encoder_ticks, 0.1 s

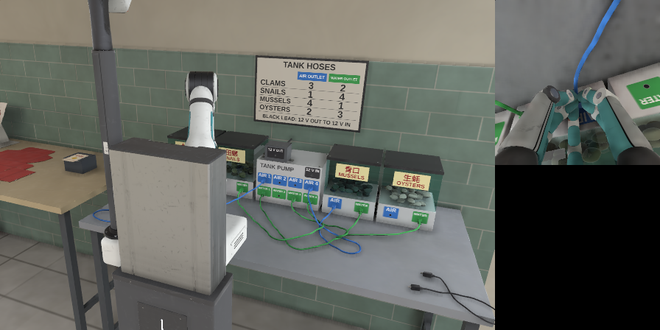R joints -24 38 102 -35 19 39, 663 222 54, 45 0 -89, 86 28 43, 11, tips 0 -14 146, 12 -4 146, 10 9 145, -12 4 144, -3 -6 142. Torso joints 619. Base. Camera -838 -468 751, 88 32 -34, 35 -94 2
1772,2477,3207,1655,2266,2489,11,0,-14,146,12,-4,146,10,9,145,-12,4,144,-3,-6,142,619,0,0,2048

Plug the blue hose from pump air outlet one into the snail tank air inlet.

1776,2481,3197,1646,2261,2495,0,0,-9,144,5,-2,143,5,7,143,-4,6,143,-6,-2,143,619,0,0,2048
